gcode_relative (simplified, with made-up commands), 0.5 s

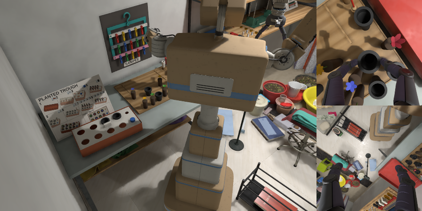R 292 -252 527, 0 0 -100, 0 100 0, 126, tips 0 -74 146, 0 74 147. L 479 329 99, 29 11 -95, 35 -94 0, 51, tips 0 34 146, 0 -34 146. Base. Camera -996 -69 1127, 70 27 -66, 31 -95 -5

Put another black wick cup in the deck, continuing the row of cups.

T2 G91 G1 X-48.1 Y27.2 Z78.0 A0.2 B0.2 C11.2 S36.3
